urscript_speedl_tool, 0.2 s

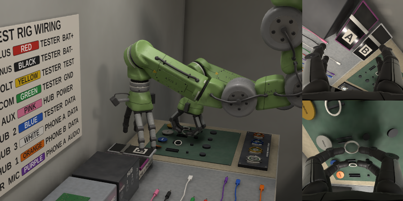R 141 582 1512, -16 99 2, 88 15 -45, 29, tips 18 -24 131, 18 21 131, -18 17 130, -18 -17 130. L -28 480 1218, 0 100 1, -37 -1 93, 126, tips 18 74 147, 18 -74 147, -18 -74 147, -18 74 147. Base. Camera 1412, 1 29 96, 100 -2 0

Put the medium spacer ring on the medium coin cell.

speedl(in_tool([-0.013, 0.161, -0.067, -0.08, -0.12, 0.02]), a=5) # right
rq_move(226) # right
set_thumb([0.000, 0.000, 0.000]) # right
set_index([0.000, 0.000, 0.000]) # right
set_middle([0.000, 0.000, 0.000]) # right
set_ring([0.000, 0.000, 0.000]) # right
speedl(in_tool([0.000, 0.000, 0.000, 0.00, 0.00, 0.00]), a=5) # left
rq_move(0) # left
set_thumb([0.000, 0.000, 0.000]) # left
set_index([0.000, 0.000, 0.000]) # left
set_middle([0.000, 0.000, 0.000]) # left
set_ring([0.000, 0.000, 0.000]) # left
set_base([0.000, 0.000, 0.00])
